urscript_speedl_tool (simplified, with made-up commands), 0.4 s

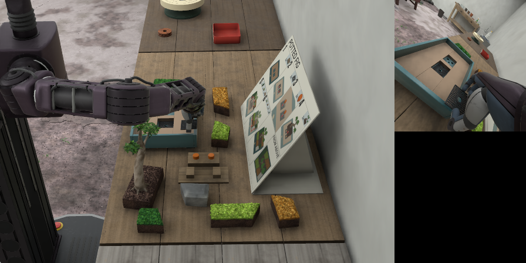R -44 878 1219, 0 100 0, 2 0 100, 27, tips 14 14 91, 13 68 92, 5 37 54, -9 35 48, -18 35 43. Base. Camera 957, -1 59 80, 100 2 0

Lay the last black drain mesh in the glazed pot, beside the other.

speedl(in_tool([0.104, 0.191, 0.043, 0.01, 0.00, 0.03]), a=5)
rq_move(219)
set_thumb([0.000, 0.000, 0.000])
set_index([0.000, 0.000, 0.000])
set_middle([0.000, 0.000, 0.000])
set_ring([0.000, 0.000, 0.000])
set_little([0.000, 0.000, 0.000])
set_base([0.000, 0.000, 0.000])
